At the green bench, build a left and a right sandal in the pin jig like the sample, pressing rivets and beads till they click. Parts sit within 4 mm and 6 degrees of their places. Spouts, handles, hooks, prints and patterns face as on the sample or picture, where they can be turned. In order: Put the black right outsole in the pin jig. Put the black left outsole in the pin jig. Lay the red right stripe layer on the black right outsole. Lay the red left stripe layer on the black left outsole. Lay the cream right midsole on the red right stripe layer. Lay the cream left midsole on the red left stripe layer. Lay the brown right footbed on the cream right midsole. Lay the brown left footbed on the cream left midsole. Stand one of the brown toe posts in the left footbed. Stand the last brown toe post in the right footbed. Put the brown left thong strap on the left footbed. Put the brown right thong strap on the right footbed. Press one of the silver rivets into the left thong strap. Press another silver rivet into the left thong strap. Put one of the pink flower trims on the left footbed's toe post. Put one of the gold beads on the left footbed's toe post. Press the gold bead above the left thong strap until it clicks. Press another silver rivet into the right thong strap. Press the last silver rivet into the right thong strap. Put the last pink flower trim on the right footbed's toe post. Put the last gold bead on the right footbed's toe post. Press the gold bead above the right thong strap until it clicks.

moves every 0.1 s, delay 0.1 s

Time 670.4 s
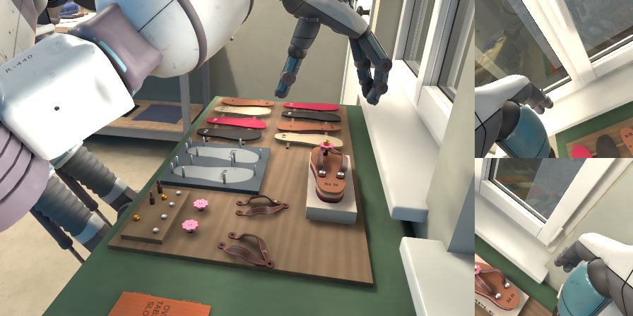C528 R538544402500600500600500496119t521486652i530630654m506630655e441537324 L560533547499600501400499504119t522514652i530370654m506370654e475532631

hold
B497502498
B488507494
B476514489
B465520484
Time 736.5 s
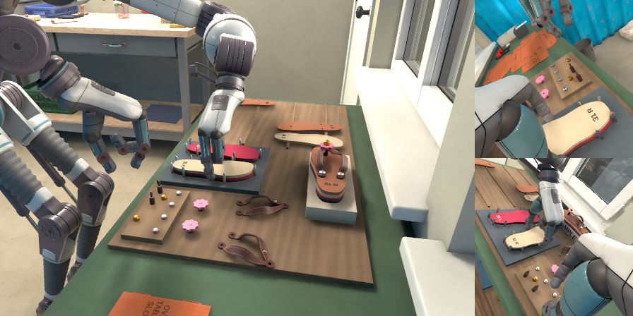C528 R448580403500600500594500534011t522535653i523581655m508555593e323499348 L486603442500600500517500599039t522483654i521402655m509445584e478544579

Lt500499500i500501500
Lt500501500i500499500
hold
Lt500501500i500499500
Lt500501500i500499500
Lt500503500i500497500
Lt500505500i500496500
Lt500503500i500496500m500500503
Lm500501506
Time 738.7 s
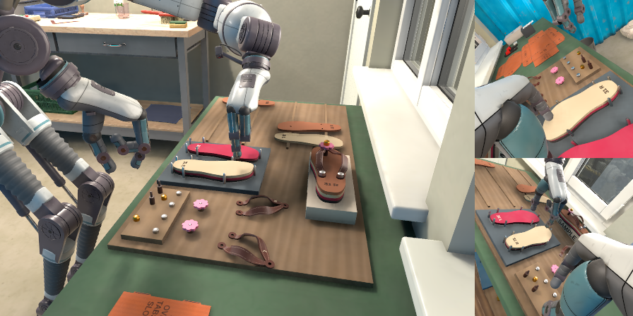C528 R448580403500600500594500534011t522535653i523581655m508555593e323499348 L506594457500600500517500599047t522488654i521396655m509446593e479538590

L542500532e499497513
L543500532e499497511
L543500531500500499500e500495508
L542501532
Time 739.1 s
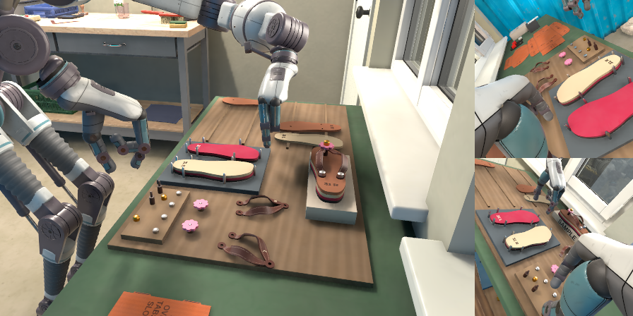C528 R448580403500600500594500534011t522535653i523581655m508555593e323499348 L521594469500600500517501599047t522488654i521396655m509446593e479537594

L542500532
L541502531
L539505529
L533509524
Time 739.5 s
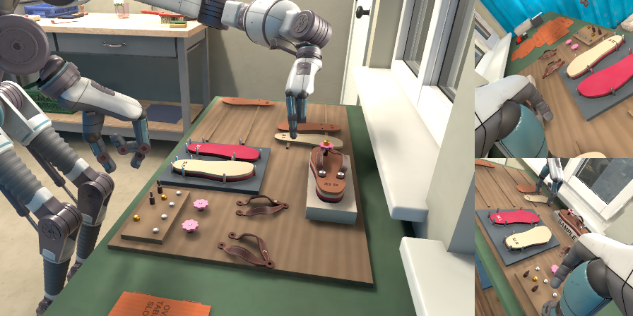C528 R448580403500600500594500534011t522535653i523581655m508555593e323499348 L538594482500600499518501598047t521488654i521396655m509446593e478537596

L525514519
L515516511e501501495
L507515505
L502508501
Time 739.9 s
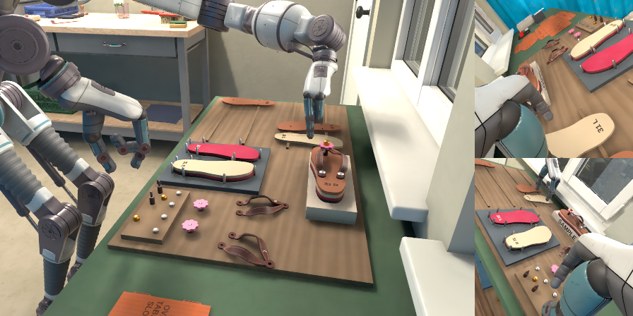C528 R448580403500600500594500534011t522535653i523581655m508555593e323499348 L549599491500600499518501598047t521488654i521396655m509446593e478538594

L500503500
hold
hold
L500506500500501500500
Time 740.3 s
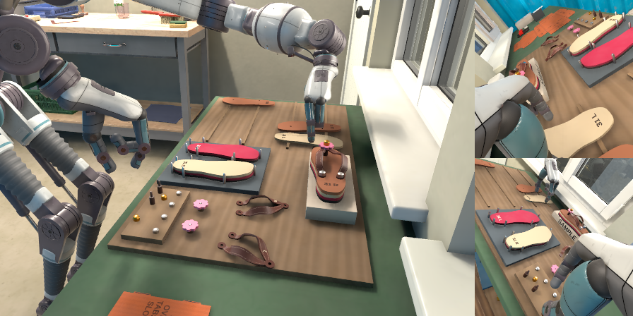C528 R448580403500600500594500534011t522535653i523581655m508555593e323499348 L549601491500600500517500598047t521488654i521396655m509446593e478538594

L500512500
L500515499
L500512499
L500507500
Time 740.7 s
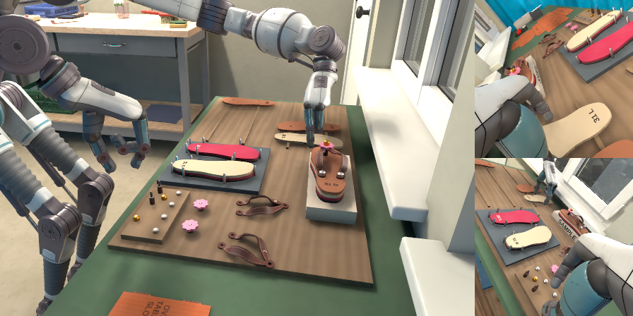C528 R448580403500600500594500534011t522535653i523581655m508555593e323499348 L549606491500600500518500598047t521488654i521396655m509446593e478540593

hold
hold
Lt500497500i500503500
Lt500496500i500505500
hold
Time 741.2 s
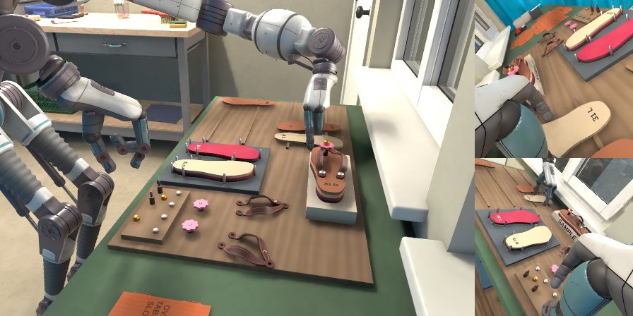C528 R448580403500600500594500534011t522535653i523581655m508555593e323499348 L549607491500600500518500598046t521487653i521397655m509446593e478541592

L500502500500500500500t500496500i500505500
Lt500496500i500505500
Lt500496500i500505500
Lt500496500i501505500
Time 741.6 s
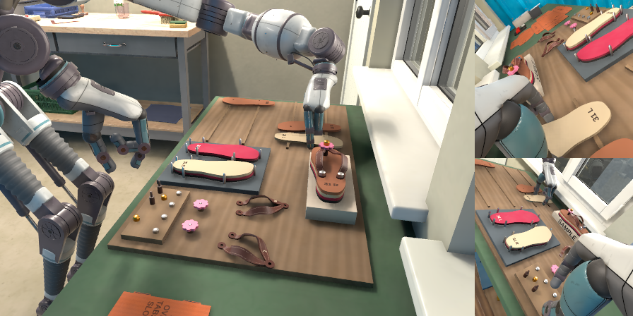C528 R448580403500600500594500534011t522535653i523581655m508555593e323499348 L549607491500600500518500598041t521485654i521403655m509446593e478541592

Lt500500499i500501500
Lt500496500i500504500m500500499
Lm500500496
Lt501495500i501505500
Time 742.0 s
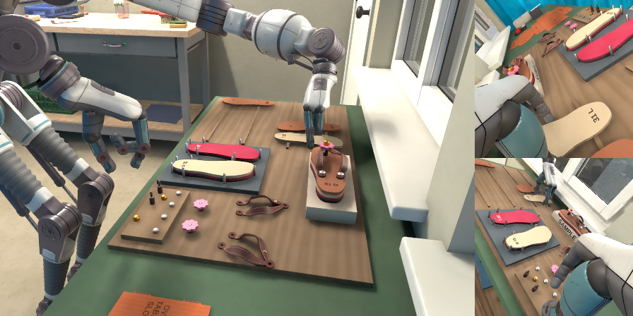C528 R448580403500600500594500534011t522535653i523581655m508555593e323499348 L549607491500600500518500598040t521485653i521404655m509446592e478541592

Li501505499m500500496
Lm500500496
Lt500495500m500500496
hold
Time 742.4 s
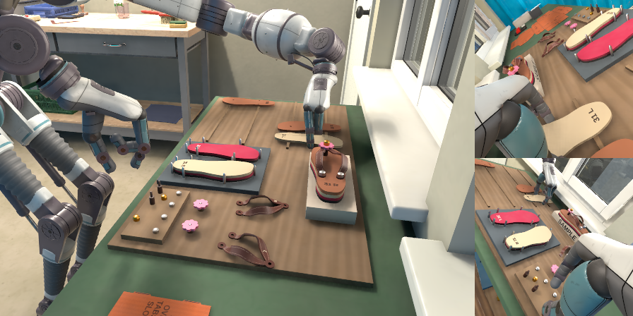C528 R448580403500600500594500534011t522535653i523581655m508555593e323499348 L549607491500600500518500598039t521484653i522405654m509445586e478541592

L500498500
L500492500
L498483499
L492475497
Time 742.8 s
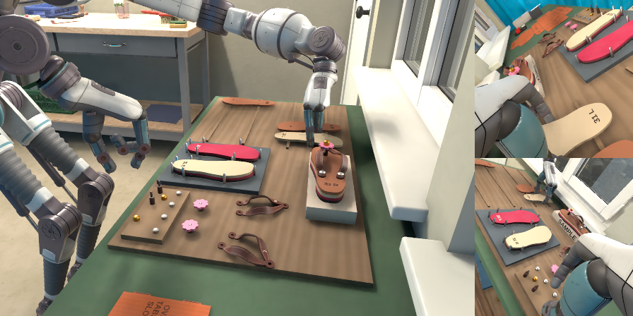C528 R448580403500600500594500534011t522535653i523581655m508555593e323499348 L549605491500600500518500598039t521484653i522405654m509445585e478540593

L480474493e501489514
L465479487e499492519
L453488483e497497519
L447495481e495502516
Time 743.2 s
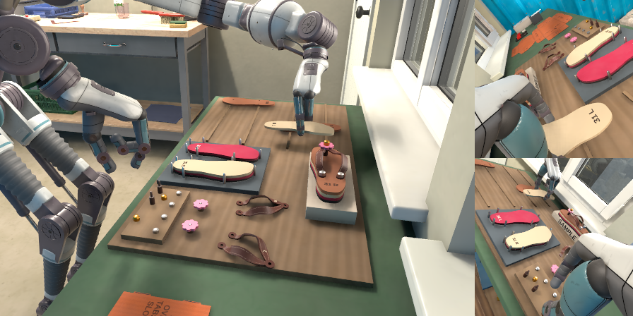C528 R448580403500600500594500534011t522535653i523581655m508555593e323499348 L536595486501600500518500598039t521484653i522405654m509446585e477536600

L447498481e495503513
L446500480e496504509
L446501480e497504507
L446500480e498504503
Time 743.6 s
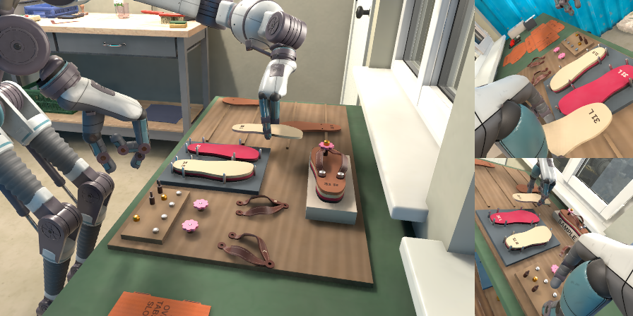C528 R448580403500600500594500534011t522535653i523581655m508555593e323499348 L514595477501600500518499598039t521484653i522405654m509446585e476537604

L449501481e498505501
L454500483e499504498
L463500486e500503497
L473501490e500502497
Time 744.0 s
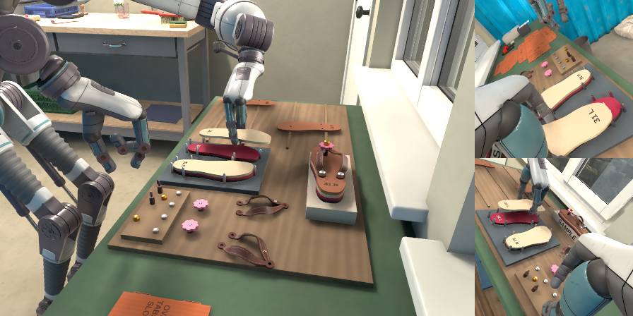C528 R448580403500600500594500534011t522535653i523581655m508555593e323499348 L497595470501600500518500598039t521484653i522405654m509446585e475538604

L485500494
L494500498
L499500500
hold
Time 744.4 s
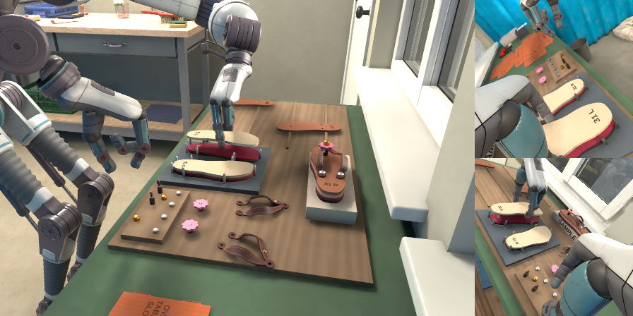C528 R448580403500600500594500534011t522535653i523581655m508555593e323499348 L491595468501600500518500598039t521484653i522405654m509446585e475539604

hold
L501505498500499501500
L501510497
L500513498
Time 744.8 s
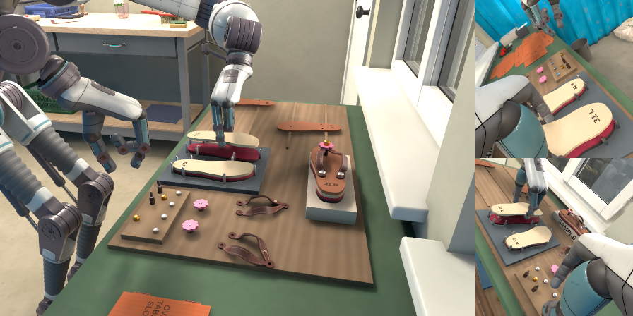C528 R448580403500600500594500534011t522535653i523581655m508555593e323499348 L491597467499600500517500598039t521484653i522405654m509446585e475540603

L500513499t501495500
L500513500500500499500
L500512500
L500507500
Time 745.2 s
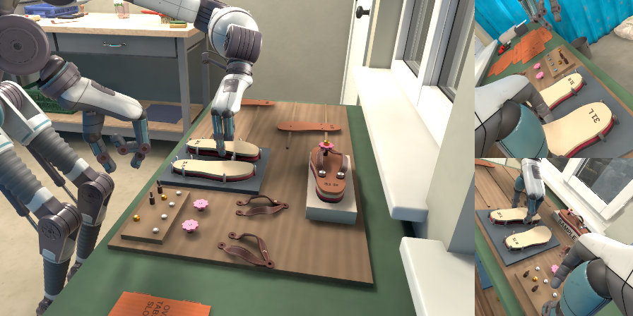C528 R448580403500600500594500534011t522535653i523581655m508555593e323499348 L491602467500600500517500598039t522484654i522405654m509446585e474543602

hold
hold
Lt501496500i500503500
Lt500499500i500501500
Lt500501500i500499500
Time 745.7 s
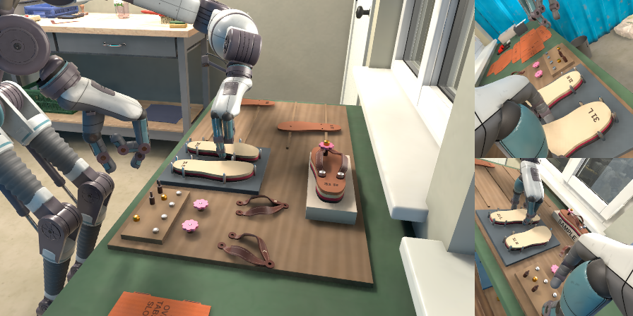C528 R448580403500600500594500534011t522535653i523581655m508555593e323499348 L491603467500600500517500598039t522484654i522404654m509446585e474543602

hold
Lt500501500i500499500
Lt500501500i500499500
Lt500504500i500497500
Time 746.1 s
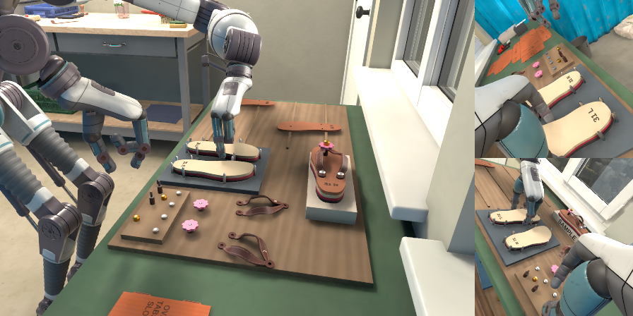C528 R448580403500600500594500534011t522535653i523581655m508555593e323499348 L491603467500600500517500598041t522486654i521403654m509446585e474543602

Lt500504500i500494500m500500502
Lm500500505
Lt499500500m500500506
Lm500500505
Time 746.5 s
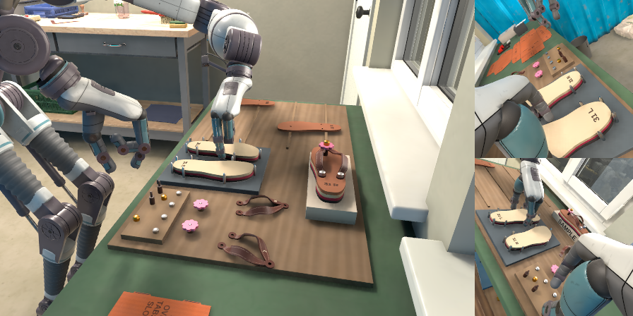C528 R448580403500600500594500534011t522535653i523581655m508555593e323499348 L491603467500600500517500598048t522489654i521397654m509446588e474543602

Li500499500m500500503
hold
Lm500500501
hold
Le502496500
Le505486501
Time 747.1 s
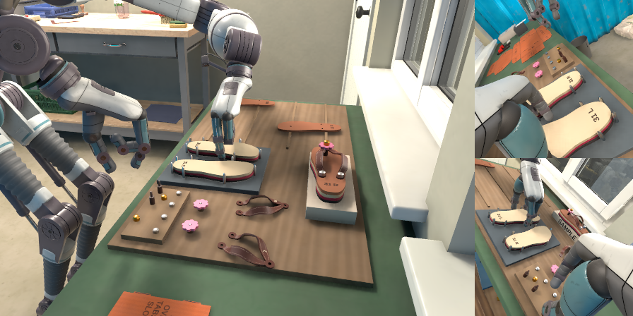C528 R448580403500600500594500534011t522535653i523581655m508555593e323499348 L491603467500600500517500598047t521488654i521396654m509446592e474543602

Le509475500
Le510470500
Le510469498
L500499499e509469497
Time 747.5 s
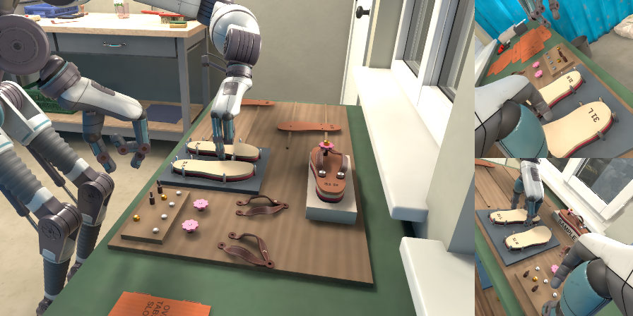C528 R448580403500600500594500534011t522535653i523581655m508555593e323499348 L491603467501600500517500598047t521488654i521396654m509446592e477535602

Le508470497
Le508469494
L499500500e507469494
Le506470494
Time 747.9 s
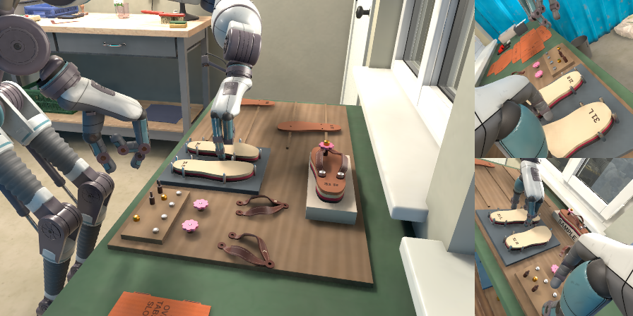C528 R448580403500600500594500534011t522535653i523581655m508555593e323499348 L491603467501600500517500599047t521488654i521396654m509446592e481522601

Le505472493
Le504479493
hold
hold
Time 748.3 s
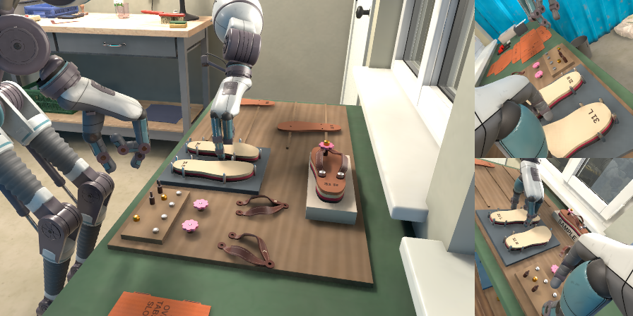C528 R448580403500600500594500534011t522535653i523581655m508555593e323499348 L491603467501600500517500599047t521488654i521396654m509446592e483510598

hold
hold
L501492501500499500500
L503484502500496500500
L509479506499486500500
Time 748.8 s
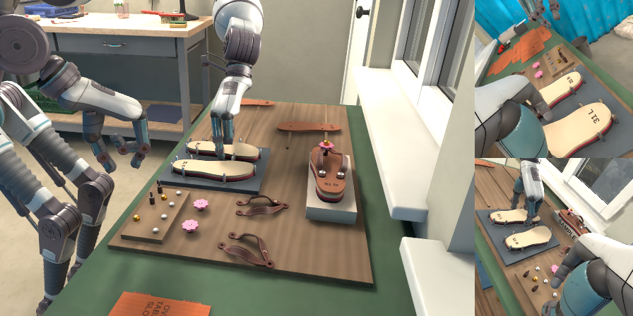C528 R448580403500600500594500534011t522535653i523581655m508555593e323499348 L491602467500600500517500599047t521488654i521396654m509446592e483510598

L515481511500476501500
L518487515500471501500e495489520
L520494516500469500500e492517525
L521500518500466500500e491529524
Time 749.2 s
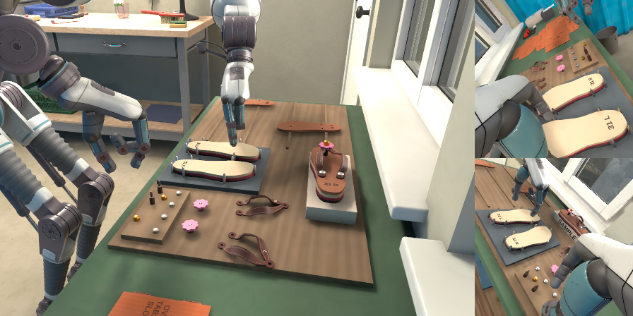C528 R448580403500600500594500534011t522535653i523581655m508555593e323499348 L498594472500600500482500598047t521488654i521396654m509446592e481505607

L524500519500464500500e492525519
L525500519500462499500e494520512
L525501518500461499500e496519506
L525500518500461499500e498516500
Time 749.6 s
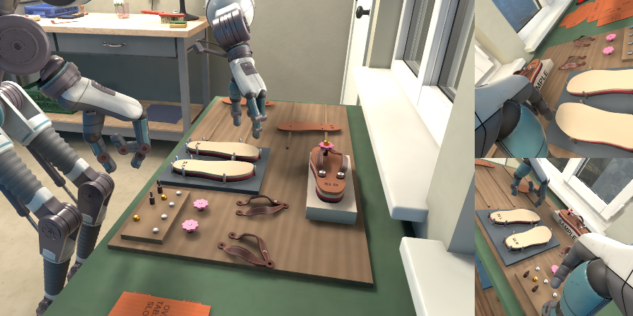C528 R448580403500600500594500534011t522535653i523581655m508555593e323499348 L506594479499600500441500581047t521488654i521396654m509446592e478512612

L525501519501462500500e500513495
L525501519501462500500e502511490
L525501519501461500500e504508484
L524501518501461500500e505508481
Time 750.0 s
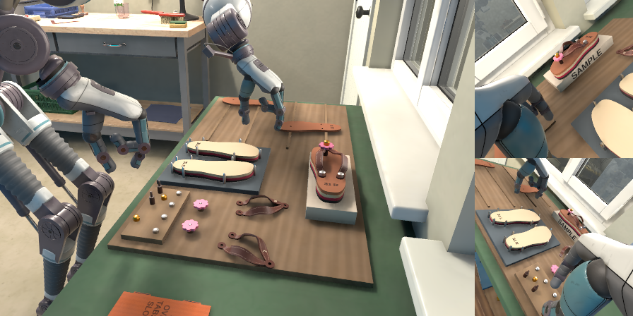C528 R448580403500600500594500534011t522535653i523581655m508555593e323499348 L516594487499600499407500538047t521488654i521396654m509446592e478518612

L524501518501462500500e505509479
L524502519502462500500e505509477
L524502519502461500500e506505474
L524502518502461500500e507501472
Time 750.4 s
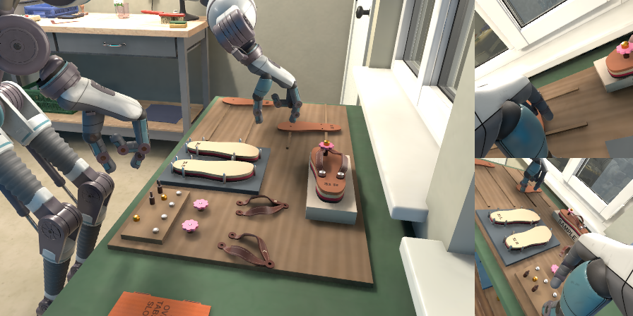C528 R448580403500600500594500534011t522535653i523581655m508555593e323499348 L527594495500600498401499484047t521488654i521396654m509446592e480521605

L524501518502462500500e506503472
L524501519502462501500e505506473
L524502519501461501500e504508472
L524503518501461501500e505501471
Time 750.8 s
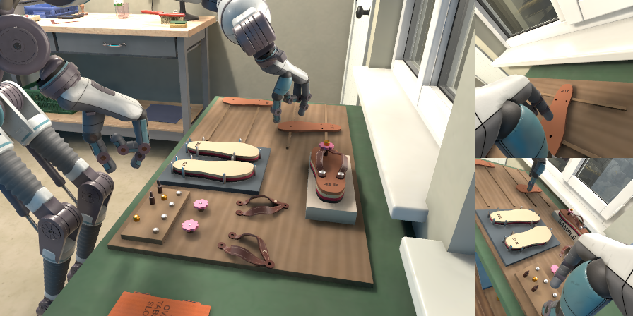C528 R448580403500600500594500534011t522535653i523581655m508555593e323499348 L537594503500600499425500434047t521488654i521396654m509446592e482523595

L523502518501462501500e506488471
L521506517501465501500e506483472
L519511514501470501500e504492473
L514516510501479501500e501505479
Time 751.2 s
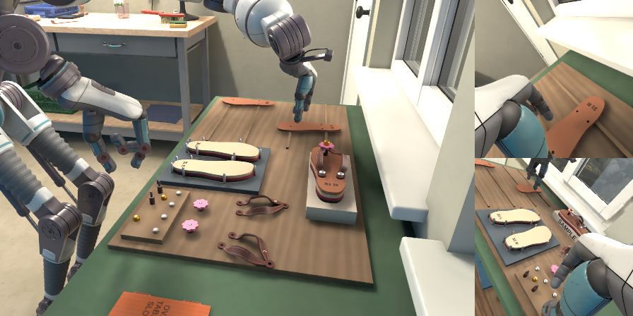C528 R448580403500600500594500534011t522535653i523581655m508555593e323499348 L547595512500600499475499403047t521488654i521396654m509446592e485519581

L507517506501488500500e499510487
L502513502
hold
hold
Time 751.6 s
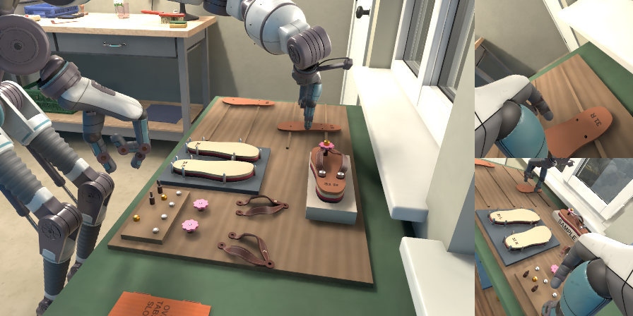C528 R448580403500600500594500534011t522535653i523581655m508555593e323499348 L550601514500600500490500400047t521488654i521396654m509446592e485522578

L500500500
hold
hold
hold
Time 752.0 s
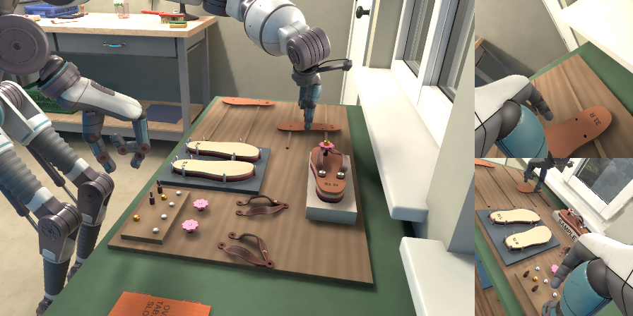C528 R448580403500600500594500534011t522535653i523581655m508555593e323499348 L550601514500600500490500401047t521488654i521396654m509446592e485522578

L500502501
L500504502
L501505502
L501505502
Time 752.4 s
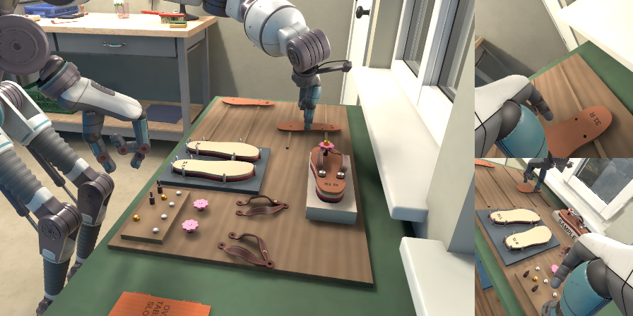C528 R448580403500600500594500534011t522535653i523581655m508555593e323499348 L550602514500600500490500401047t521488654i521396654m509446592e485523578

L500505501
L500506500
L500505500
L500505500
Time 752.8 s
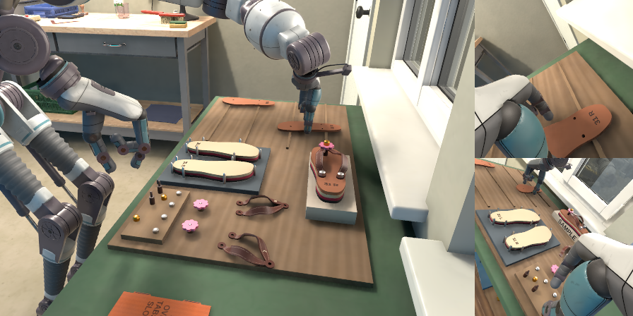C528 R448580403500600500594500534011t522535653i523581655m508555593e323499348 L550605515500600500490500401047t521488654i521396654m509446592e484524578

L500505500
L500506500
L500505500
L500500500
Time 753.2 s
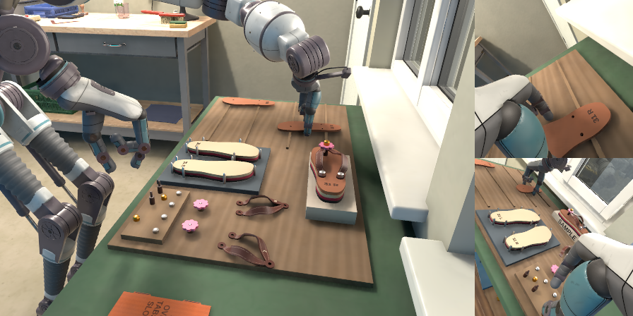C528 R448580403500600500594500534011t522535653i523581655m508555593e323499348 L550606515501600500490500401047t521488654i521396654m509446592e484525577

hold
hold
hold
hold
hold
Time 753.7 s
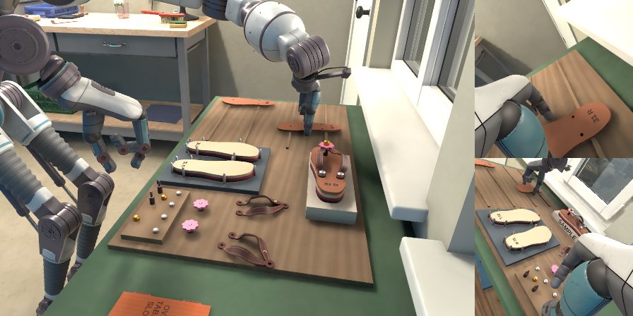C528 R448580403500600500594500534011t522535653i523581655m508555593e323499348 L550606515500600500490500401047t521488654i521396654m509446592e484525578

L500501498
L500501497500501501500i500502500
Lt500496499i500505500
hold
Lt500496500i500505500
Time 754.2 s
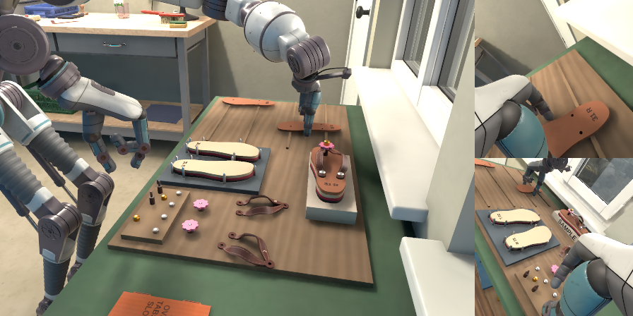C528 R448580403500600500594500534011t522535653i523581655m508555593e323499348 L550606514500600500489500401046t521487653i521396654m509446592e484525577

Lt500496500i500505500
Lt500496500i500505500
Lt500496500i500505500
Lt500501500i500505500
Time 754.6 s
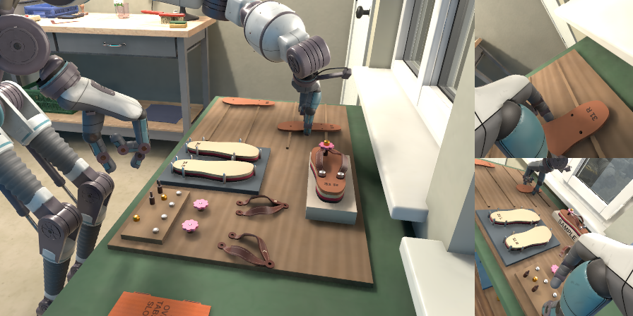C528 R448580403500600500594500534011t522535653i523581655m508555593e323499348 L550606514500600500489500401039t521482653i521400654m509446592e484525577

Lt501499500i501503500
Lt500495500i501506500m500500497
Lm500501496
Lt500494500i501506500
Li501507500m500500496
Lm500500496
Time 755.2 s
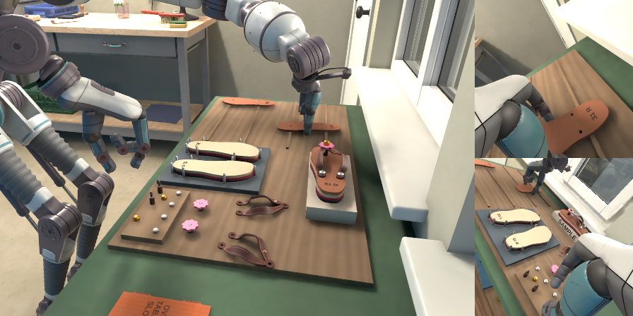C528 R448580403500600500594500534011t522535653i523581655m508555593e323499348 L550606514500600500489500401037t521481653i521401655m509446589e484525577

Lm500500496
Lm500500496
L500496500
L500489499
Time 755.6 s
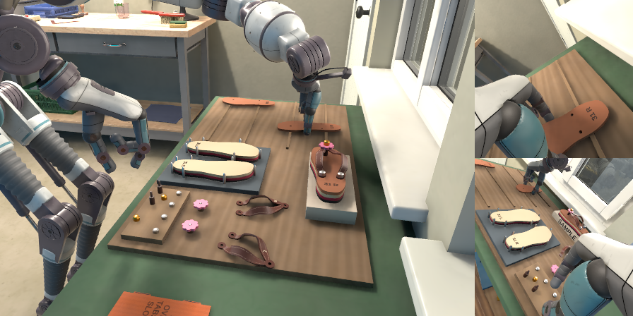C528 R448580403500600500594500534011t522535653i523581655m508555593e323499348 L550606514500600501489500401037t521481653i521401655m509446584e484525577

L498480497499503500500t501494499m500499498
L494474494499509500500
L487476486500519500500e502482513
L480483479500528500500e502481514
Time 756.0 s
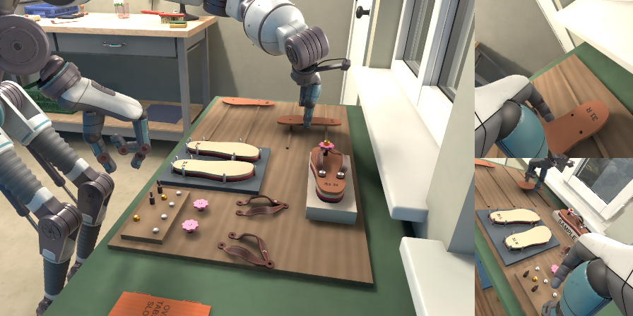C528 R448580403500600500594500534011t522535653i523581655m508555593e323499348 L549599512500600500483499401037t522481653i521402655m509445581e485522579

L475491473500534500500e501484514
L474496472500536499500e500488515
L474499472500536500500e500489513
L474500472499536500500e499492515
